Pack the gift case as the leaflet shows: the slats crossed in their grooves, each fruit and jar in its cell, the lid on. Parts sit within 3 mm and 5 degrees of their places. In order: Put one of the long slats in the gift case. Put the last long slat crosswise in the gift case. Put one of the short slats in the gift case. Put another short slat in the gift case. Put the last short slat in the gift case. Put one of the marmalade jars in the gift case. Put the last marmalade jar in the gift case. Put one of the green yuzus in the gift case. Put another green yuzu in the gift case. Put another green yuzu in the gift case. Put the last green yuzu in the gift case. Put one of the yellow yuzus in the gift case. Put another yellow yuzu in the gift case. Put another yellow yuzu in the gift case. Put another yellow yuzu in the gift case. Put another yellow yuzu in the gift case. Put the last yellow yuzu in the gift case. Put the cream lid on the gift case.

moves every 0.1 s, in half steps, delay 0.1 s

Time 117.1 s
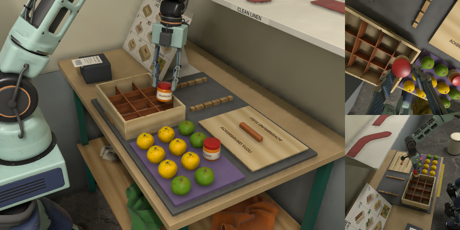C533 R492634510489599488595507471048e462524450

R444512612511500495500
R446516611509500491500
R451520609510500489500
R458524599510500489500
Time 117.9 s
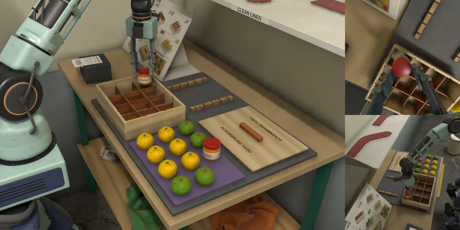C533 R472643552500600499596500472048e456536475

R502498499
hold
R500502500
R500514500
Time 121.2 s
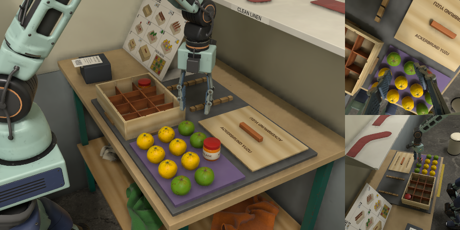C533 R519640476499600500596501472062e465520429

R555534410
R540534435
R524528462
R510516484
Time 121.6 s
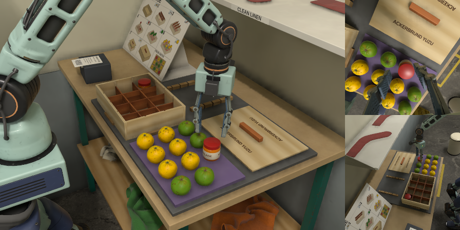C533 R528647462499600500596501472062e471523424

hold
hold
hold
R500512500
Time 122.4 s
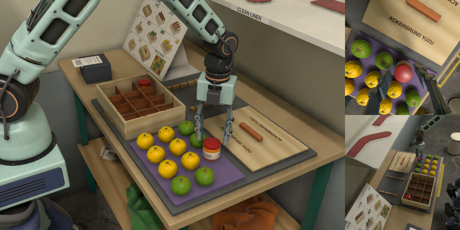C533 R529652461500600500596500471062e473525424

hold
hold
R500500500500500500480
hold
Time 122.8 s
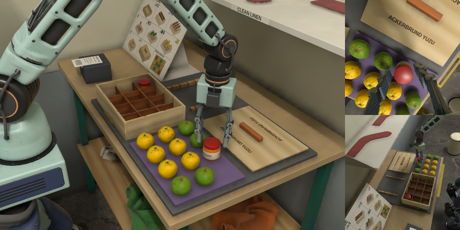C533 R529653461500600500596500471062e474526425

hold
hold
hold
hold
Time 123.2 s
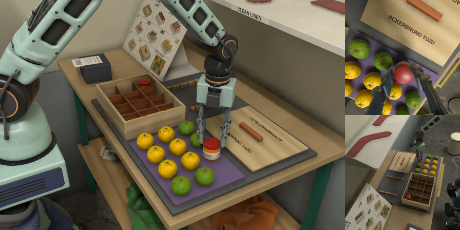C533 R529653461500600500596500471048e474526425

R500500500500500500493
R500500500500500500504
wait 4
R498480501
R491460504
R467444515496500497500
R441438530492500497500
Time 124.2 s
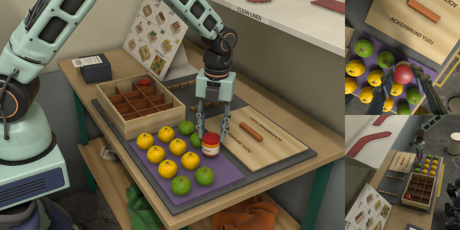C533 R526646462501600499596499471048e468522425

R417442545493498499500
R404454554
R399466558504500505500
R399474563511500508500
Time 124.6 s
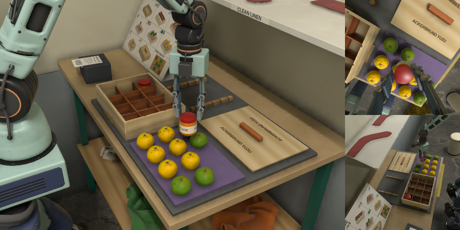C533 R506636474501600497596498472048e453513429

R400482564513500509500
R399486567512500507500
R394490567e460486505
R397496559500500500500
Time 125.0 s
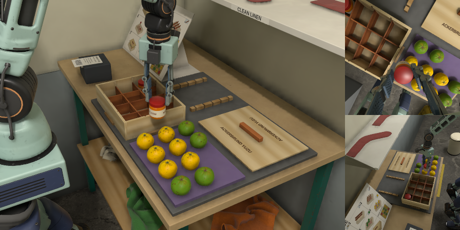C533 R483633488497600505596504472048e443509430

R412514548495500498500
R433534536492500497500
R461544520495500498500
R484542508
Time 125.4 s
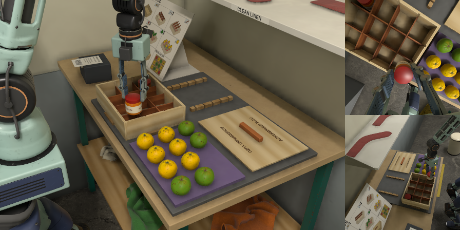C533 R468639496500600500596500472048e442510437

R495526503
hold
hold
hold
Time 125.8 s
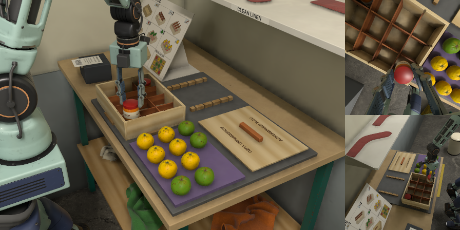C533 R468642496500600500596501472048e444511438

hold
R500514500
R499532498
R499544498
R500544500
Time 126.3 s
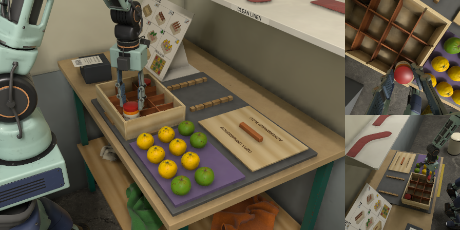C533 R468647496499600500596501472048e448513441

R500538500
R498528501499500498510
R497514499499502498505
hold
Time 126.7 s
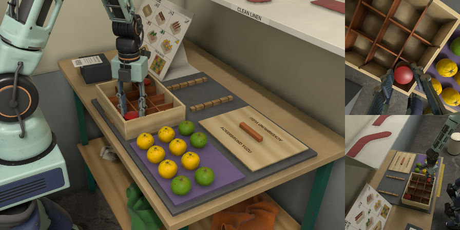C533 R468654496500600500596500472050e451515445

R502500499
hold
hold
hold
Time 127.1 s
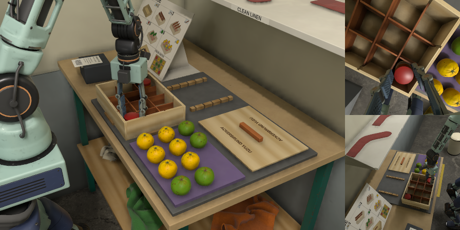C533 R467655496500600500596500471053e451515445

R500478500
R502458499
R513448499502500499500
R531452495501498497506
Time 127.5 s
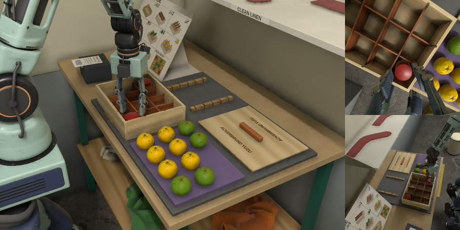C533 R468649496501600500596500471053e448513442

R563462488502498495500
R594474485505500491508
R612490481502500490500
R616504479498498492500
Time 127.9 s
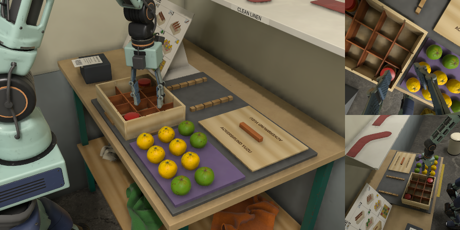C533 R487641493506600503596495472063e449512436

R614520480495498494500e562532504
R600530482490500493500e563536512
R573534486491500495500e550532517
R539532493496500495500
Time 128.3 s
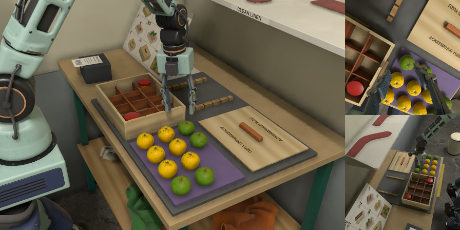C533 R507646489509600498596491473063e459518437

R516522497498500496500
hold
hold
hold
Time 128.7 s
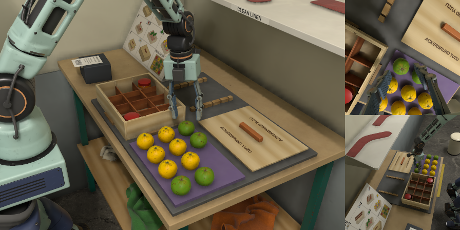C533 R510650488510599497596489473063e464521440

hold
R497512499
R497524499
R499530498
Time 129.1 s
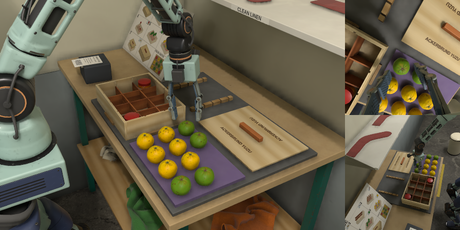C533 R510652488510599497596489473063e464522440

R500528500
R500526500
R500524500
R500514500
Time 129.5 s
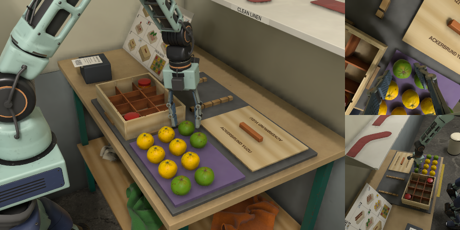C533 R510658488510599496596489473063e467524443

hold
hold
R500500500500500500482
hold
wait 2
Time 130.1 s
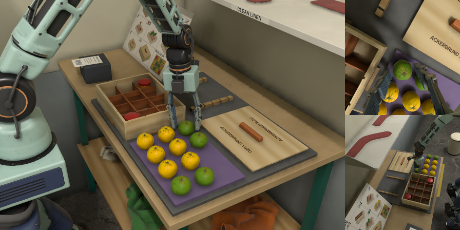C533 R510659488510599497596489473063e467525443

hold
hold
hold
hold
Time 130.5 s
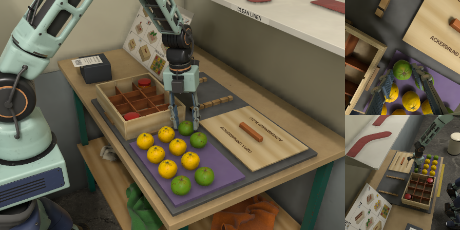C533 R510659488510599497596489473049e467525443

hold
hold
R500482500
R498462501
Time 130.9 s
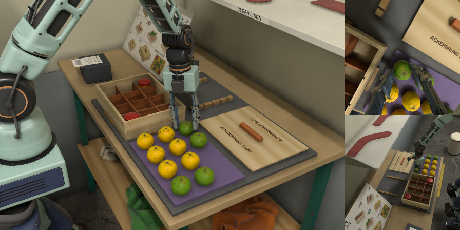C533 R510658488510599496596489473048e467525443

R488442508500502500500
R475432516501506502500
R450436530501510502500
R429448542502514504500
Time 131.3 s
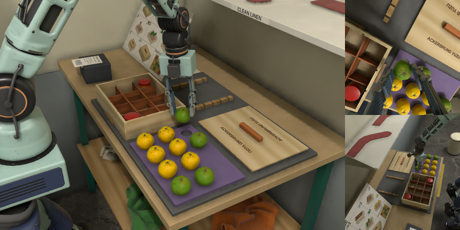C533 R504644491510599497595490469048e458518440

R413464554503516505500
R406478555503518505500
R405484556503518505500
R404484558504520505500
